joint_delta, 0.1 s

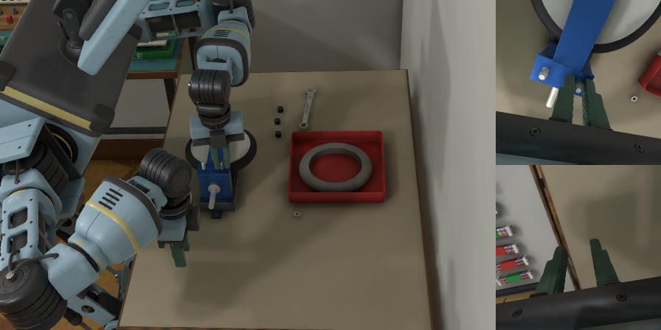R joints 139 79 -90 133 -76 100 -123, 359 -339 168, 0 0 -100, 1 100 0, 30. L joints 127 9 -88 107 -84 92 -162, 396 -33 128, 0 0 -100, 98 18 0, 12. Torso joints 340. Base. Camera 679 -1379 1322, -12 74 -66, 99 9 -9

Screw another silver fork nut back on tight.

R500501500500500500500500 L500499500500500499499488 B500500500
